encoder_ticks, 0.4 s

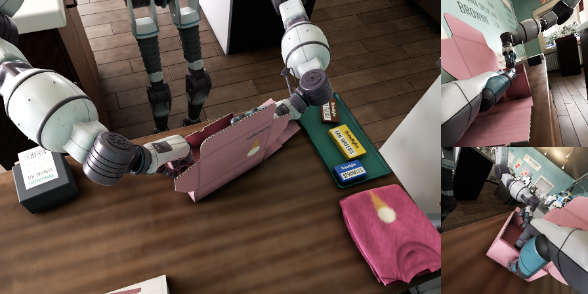R joints 59 46 -59 79 109 -69 -86, 667 -209 48, 5 18 -98, -18 97 17, 4, tips 23 41 153, 25 74 155, 9 56 79. L joints 30 23 -26 85 88 -64 -54, 614 27 -13, -11 -49 -86, -39 82 -42, 35, tips 71 -128 91, 37 -177 119, 6 -189 125. Torso joints 550. Base. Camera 1097 -327 835, -48 26 -84, 42 91 4
2720,2566,1373,2949,3291,1261,1071,4,23,41,153,25,74,155,9,56,79,2394,2313,1747,3013,3049,1324,1432,35,71,-128,91,37,-177,119,6,-189,125,550,0,0,2048

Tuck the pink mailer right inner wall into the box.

2677,2542,1438,2867,3417,1205,965,0,25,66,143,28,51,145,9,56,79,2398,2313,1743,3006,3043,1321,1442,35,70,-127,94,37,-177,119,4,-187,128,549,0,0,2048
